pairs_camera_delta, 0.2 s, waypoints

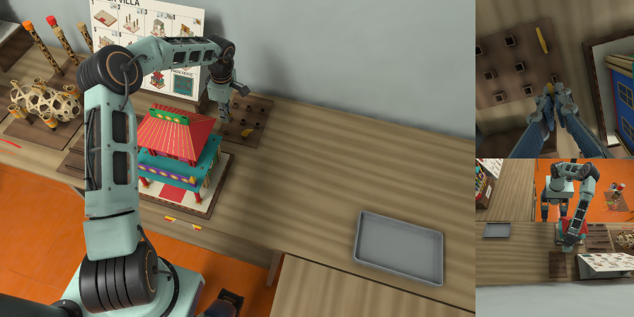R -42 -146 1092, 3 52 85, -32 81 -49, 4. Base. Camera 1745, -3 -53 -85

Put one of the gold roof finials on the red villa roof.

position x=-16 y=-38 z=-106 rotation rx=-0.4 ry=-0.1 rz=+0.0 grip=-4 | base forward=+0 left=+0 turn_left=+0.0
